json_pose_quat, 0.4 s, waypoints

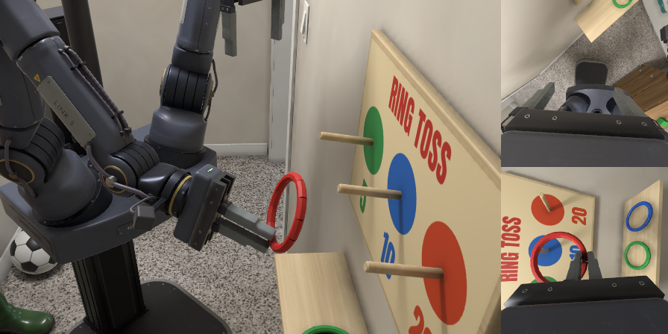R 585 -107 1115, 91 31 -27, -16 -34 -93, 11. L 356 125 1291, 0 0 -100, 0 -100 0, 110. Camera 910 -487 1553, -57 62 -54, 74 68 0
{"right": {"position": [0.585, -0.107, 1.115], "rotation": [0.439, -0.706, 0.368, -0.416], "gripper": 0.011}, "left": {"position": [0.356, 0.125, 1.291], "rotation": [0.000, 1.000, 0.000, -0.001], "gripper": 0.110}}

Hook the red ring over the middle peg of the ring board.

{"right": {"position": [0.620, -0.094, 1.141], "rotation": [0.493, -0.647, 0.397, -0.425], "gripper": 0.000}}
